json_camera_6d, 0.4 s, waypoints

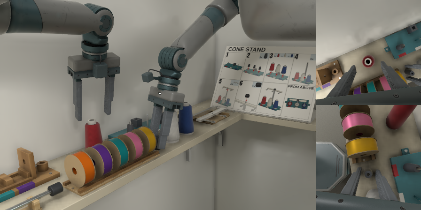R -3 115 950, -19 98 11, -51 -20 84, 43. L -182 21 871, -11 89 45, 82 -17 55, 76. Base. Camera 365, -4 -97 -25
{"right": {"position": [-0.003, 0.115, 0.950], "rotation": [-0.839, -0.098, -0.536, -0.511, -0.197, 0.837], "gripper": 0.043}, "left": {"position": [-0.182, 0.021, 0.871], "rotation": [-0.565, -0.427, 0.706, 0.817, -0.172, 0.550], "gripper": 0.076}, "base": [0.000, 0.000, 0.000]}

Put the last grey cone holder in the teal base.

{"right": {"position": [-0.003, 0.108, 0.949], "rotation": [-0.848, -0.101, -0.521, -0.496, -0.198, 0.845], "gripper": 0.016}, "left": {"position": [-0.182, 0.021, 0.871], "rotation": [-0.565, -0.427, 0.706, 0.817, -0.171, 0.550], "gripper": 0.076}, "base": [0.000, 0.000, 0.000]}
